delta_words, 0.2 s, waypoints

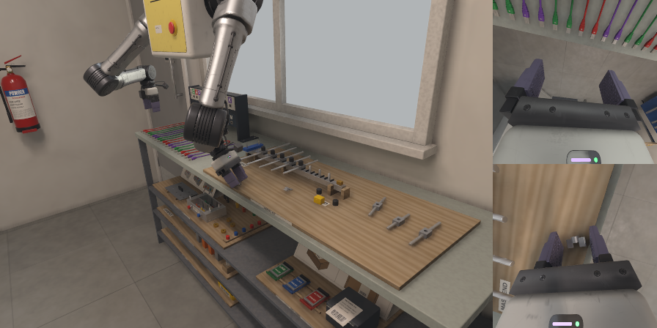R -62 503 1070, 51 81 -30, -51 0 -86, 46. L -501 346 1653, 0 100 0, 61 0 -79, 94. Base. Camera 1337, -2 38 92, 100 6 0

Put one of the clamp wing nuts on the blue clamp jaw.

R right 1 down 3 tipaway 0 close 40 L right 0 tipaway 0 B500499500
